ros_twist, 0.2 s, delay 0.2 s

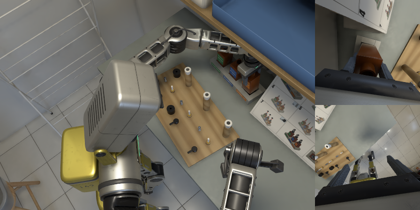R 380 -138 1209, 0 0 -100, 0 -100 0, 110. L 588 319 967, 10 -4 -99, -90 -44 -7, 53. Base. Camera 242 -325 2049, -6 48 -88, 98 -12 -13

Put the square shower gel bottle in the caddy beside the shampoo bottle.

right_twist: {linear: {x: 0.000, y: 0.000, z: 0.000}, angular: {x: 0.00, y: 0.00, z: 0.00}}
right_gripper: {position: 0.110}
left_twist: {linear: {x: 0.000, y: 0.000, z: 0.000}, angular: {x: 0.00, y: 0.00, z: 0.00}}
left_gripper: {position: 0.039}
cmd_vel: {linear: {x: 0.000, y: 0.000}, angular: {z: 0.00}}
